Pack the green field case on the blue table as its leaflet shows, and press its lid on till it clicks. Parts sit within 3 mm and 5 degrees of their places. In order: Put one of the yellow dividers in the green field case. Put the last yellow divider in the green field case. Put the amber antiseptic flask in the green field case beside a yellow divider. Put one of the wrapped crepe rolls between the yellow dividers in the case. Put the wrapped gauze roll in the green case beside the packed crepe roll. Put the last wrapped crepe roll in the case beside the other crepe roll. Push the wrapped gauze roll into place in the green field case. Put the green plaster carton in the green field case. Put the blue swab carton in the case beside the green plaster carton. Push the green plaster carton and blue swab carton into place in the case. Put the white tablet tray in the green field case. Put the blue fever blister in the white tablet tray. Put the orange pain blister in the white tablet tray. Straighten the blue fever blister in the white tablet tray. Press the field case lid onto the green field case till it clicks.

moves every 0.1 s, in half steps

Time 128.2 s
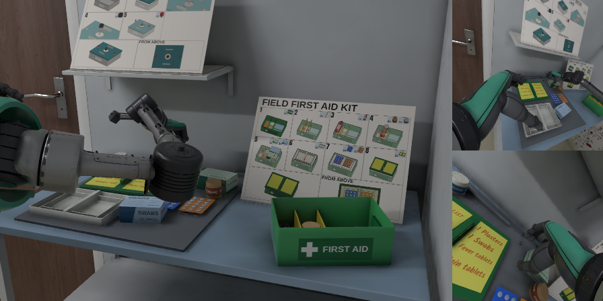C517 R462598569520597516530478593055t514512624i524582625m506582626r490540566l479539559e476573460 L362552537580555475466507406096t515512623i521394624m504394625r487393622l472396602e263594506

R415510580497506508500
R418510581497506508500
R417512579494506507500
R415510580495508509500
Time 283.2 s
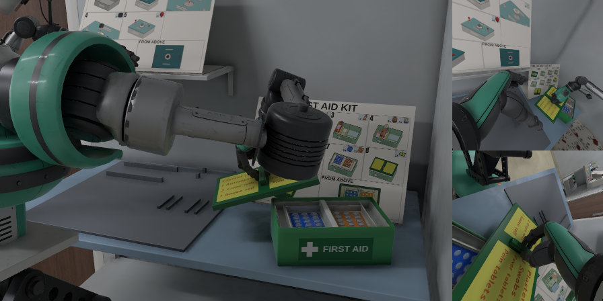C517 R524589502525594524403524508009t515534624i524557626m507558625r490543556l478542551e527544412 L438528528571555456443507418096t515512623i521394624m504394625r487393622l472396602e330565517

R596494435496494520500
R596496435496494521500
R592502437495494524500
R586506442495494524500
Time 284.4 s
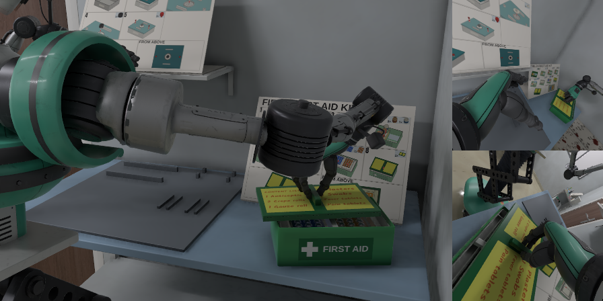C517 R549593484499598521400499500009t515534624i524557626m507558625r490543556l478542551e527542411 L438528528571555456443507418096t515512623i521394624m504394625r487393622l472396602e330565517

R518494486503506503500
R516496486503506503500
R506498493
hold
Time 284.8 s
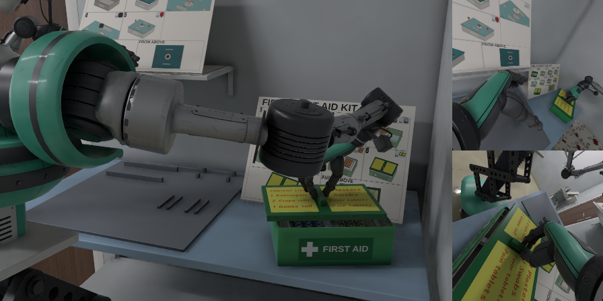C517 R552593482498597523400497503009t515534624i524557626m507558625r490543556l478542551e527542410 L438528528571555456443507418096t515512623i521394624m504394625r487393622l472396602e330565517

hold
R507500492
R518502481
R522504477499500503500
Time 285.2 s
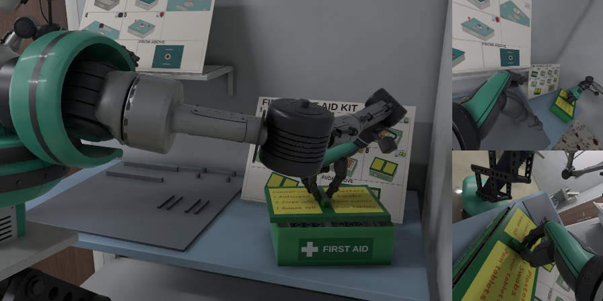C517 R554593480498597523400497503009t515534624i524557626m507558625r490543556l478542551e527542409 L438528528571555456443507418096t515512623i521394624m504394625r487393622l472396602e330565517

R521504478
R512502488
R506502493
hold
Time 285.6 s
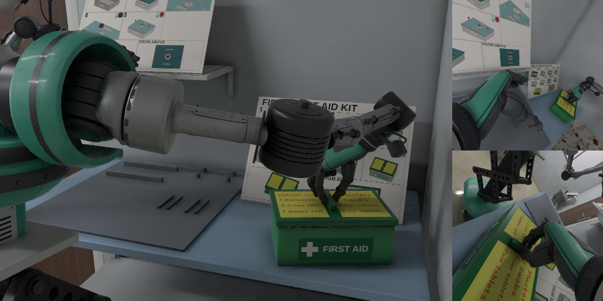C517 R556594477497597523400496503009t515534624i524557626m507558625r490543556l478542551e527542410 L438528528571555456443507418096t515512623i521394624m504394625r487393622l472396602e330565517

R500502500
hold
hold
R500502500
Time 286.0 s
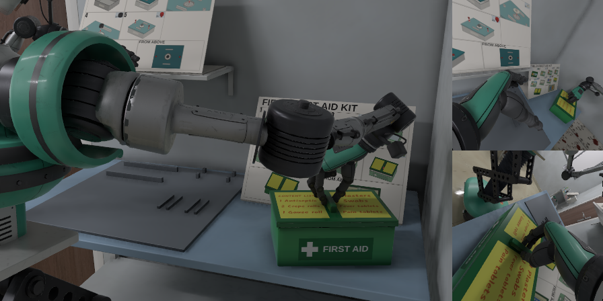C517 R556594478497597523400496503009t515534624i524557626m507558625r490543556l478542551e527542410 L438528528571555456443507418096t515512623i521394624m504394625r487393622l472396602e330565517

R499506498
R497510499
R500510500
R500506500
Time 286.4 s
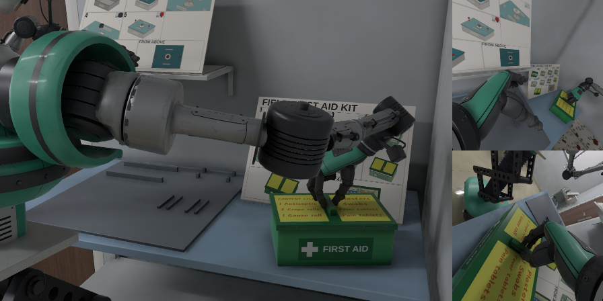C517 R556596477497597523400496503009t515534624i524557626m507558625r490543556l478542551e527543410 L438528528571555456443507418096t515512623i521394624m504394625r487393622l472396602e330565517

hold
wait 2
R500502500
R500508500
R500512500
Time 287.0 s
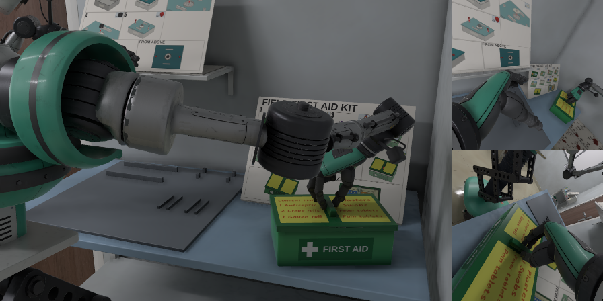C517 R556597477497597523400496503009t515534624i524557626m507558625r490543556l478542551e527543410 L438528528571555456443507418096t515512623i521394624m504394625r487393622l472396602e330565517

R500514500
R500518500
R500522500t503518494i499492497
hold
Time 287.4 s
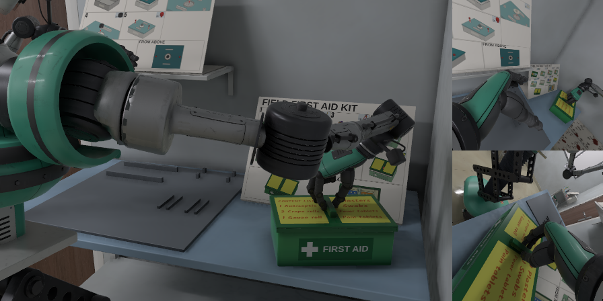C517 R556597477497597523400496503008t514533624i523557625m506557625r490543556l478542551e527543410 L438528528571555456443507418096t515512623i521394624m504394625r487393622l472396602e330565516

Rt502518494i498491497
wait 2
R501514502
R501508502
R501502502
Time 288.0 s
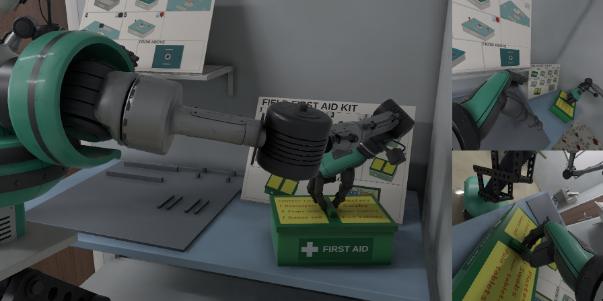C517 R556597477497597523400496503009t514533624i523557626m506558625r490543556l478542551e527543410 L438528528571555456443507418096t515512623i521394624m504394625r487393622l472396602e330565517

R501498502
R500494500
R500492500
hold
hold
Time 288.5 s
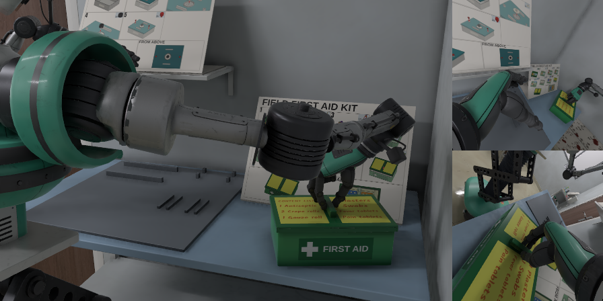C517 R556597477497597522400496503009t515534624i523557626m507558625r490543556l478542551e527543410 L438528528571555456443507418096t515512623i521394624m504394625r487393622l472396602e330565517

R498492501
hold
R498494501t501513496i499492497m499493497
R499498498t500504499i500497499m500498499
R499500498t500499500i500501500m500501500
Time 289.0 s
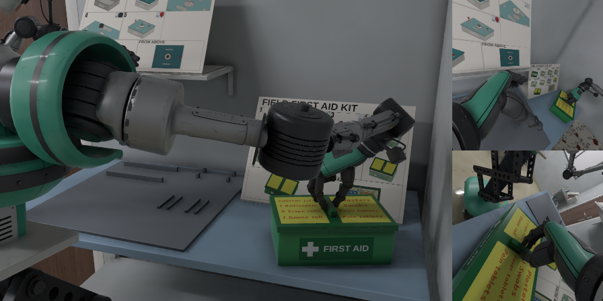C517 R556597478497597523400496503010t514532624i524557626m506558625r490543556l478542551e527543410 L438528528571555456443507418096t515512623i521394624m504394625r487393622l472396602e330565517

R499500498t500499500i499502500
Rt500499500i499502500m500502500
Rt500498500i500503500m500503500
Rt500495500i500507500m500506500r500499501l500499501
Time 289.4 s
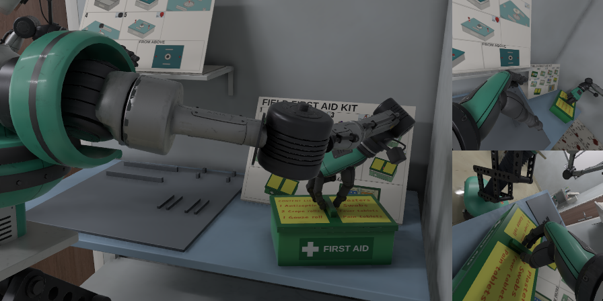C517 R556597477497597523400496503016t514530625i523561626m507561625r490543556l478542551e527543410 L438528528571555456443507418096t515512623i521394624m504394625r487393622l472396602e330565517

Rt501492500i500510500m500509500r500499502
Rt501495500i500508500r500498506l500499504
Rr500499504
Rt500502500i501499500m500499500r500498506l501499506
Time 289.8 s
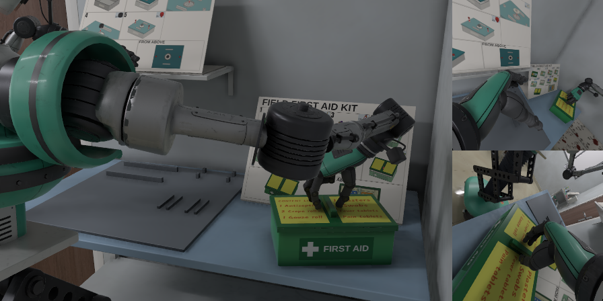C517 R556597477497597523400496503030t515524625i523569626m507569625r490541561l478540555e527543410 L438528528571555456443507418096t515512623i521394624m504394625r487393622l472396602e330565517

R497482499t500496500i501504500m500504500r500499505
R495456498t500490500i500510500m500510500l501499504
R479436488
R457432473r500500501
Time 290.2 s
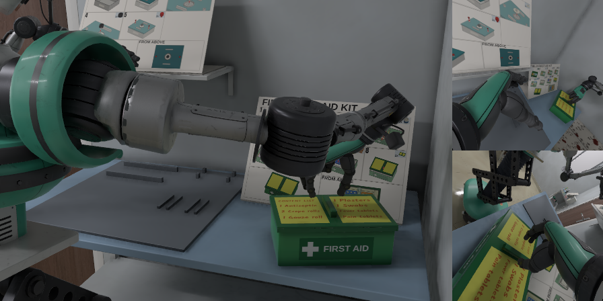C517 R554588476497597523400497503047t515516625i523578626m507578625r490540565l479539559e527541407 L438528528571555456443507418096t515512623i521394624m504394625r487393622l472396602e330565517

R441434461
R434436455
R431438454
R432438456
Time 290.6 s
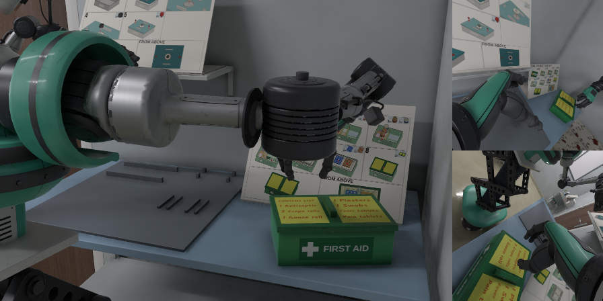C517 R541575467498597523400497503049t515515625i523579626m507579625r490540566l479539559e525530391 L438528528571555456443507418096t515512623i521394624m504394625r487393622l472396602e330565516

R436444461
R445452466e478462451
R463468477
R484486490
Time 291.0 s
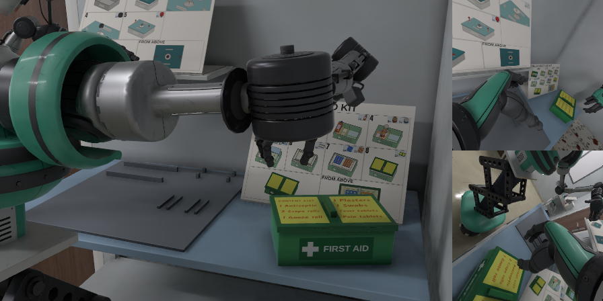C517 R531567461498597523400497503049t515515625i523579626m507579625r490540566l479539559e521521380 L438528528571555456443507418096t515512623i521394624m504394625r487393622l472396602e330565517

hold
hold
hold
hold
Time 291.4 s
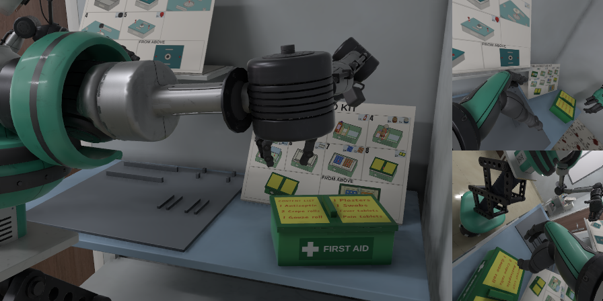C517 R531567461497597523400496503049t515515625i523579626m507579625r490540566l479539559e520521380 L438528528571555456443507418096t515512623i521394624m504394625r487393622l472396602e330565517

hold
hold
hold
hold
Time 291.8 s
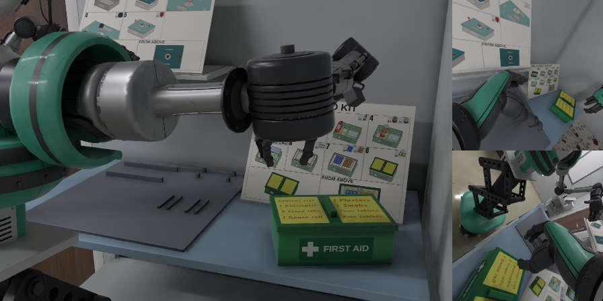C517 R531567461497597523400496503049t515515625i523579626m507579625r490540566l479539559e520521380 L438528528571555456443507418096t515512623i521394624m504394625r487393622l472396602e330565517

hold
hold
hold
hold
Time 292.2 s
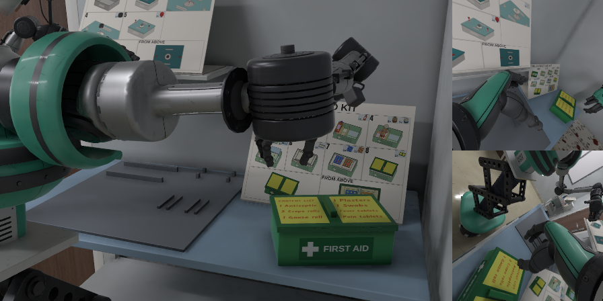C517 R531567461497597523400496503049t515515625i523579626m507579625r490540566l479539559e520521380 L438528528571555456443507418096t515512623i521394624m504394625r487393622l472396602e330565517

done
